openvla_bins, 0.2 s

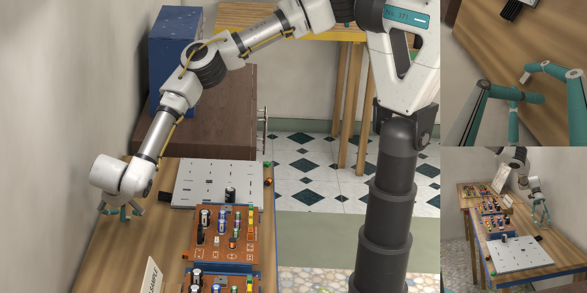R -255 162 1877, 1 34 94, -5 94 -34, 53, tips 0 46 164, 23 13 200, -23 13 200. Base. Camera 1033, 2 -89 -45

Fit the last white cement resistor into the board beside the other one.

128 137 132 128 133 130 78 128 128 128 128 128 128 128 128 128 128 128 128
